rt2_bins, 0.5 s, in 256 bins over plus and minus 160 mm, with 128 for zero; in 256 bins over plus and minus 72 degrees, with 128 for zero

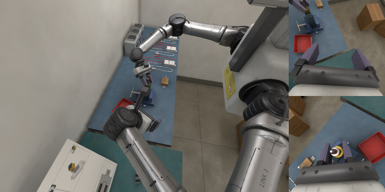R 484 10 169, -59 45 -67, 61 79 0, 31. L 411 294 280, -31 -68 -67, -91 41 0, 94. Base. Camera 361 558 735, 16 -61 -78, -96 -29 3

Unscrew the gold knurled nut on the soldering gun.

0 127 127 128 128 127 167 255 128 128 128 128 128 128 0 128 128 128
